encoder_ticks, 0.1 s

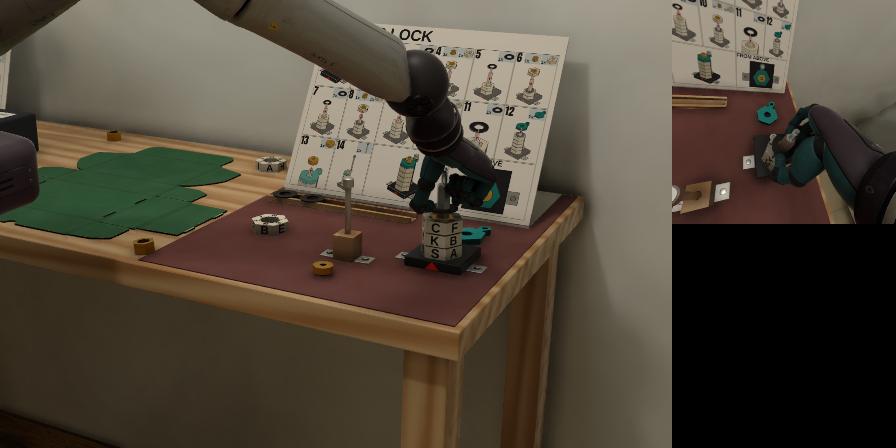R joints 92 67 46 72 -10 30 -29, 420 -521 74, 17 26 -95, 83 -56 0, 20, tips 17 22 107, 17 69 108, 6 45 63, -10 43 56, -22 42 51. Torso joints 746. Base. Camera -751 -866 465, 87 37 -32, 39 -92 1
3096,2810,2573,2865,1930,2389,1714,20,17,22,107,17,69,108,6,45,63,-10,43,56,-22,42,51,746,0,0,2048

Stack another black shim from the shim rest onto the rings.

3094,2821,2570,2864,1929,2379,1710,17,17,23,107,17,68,108,6,45,63,-10,44,55,-21,41,51,746,0,0,2048
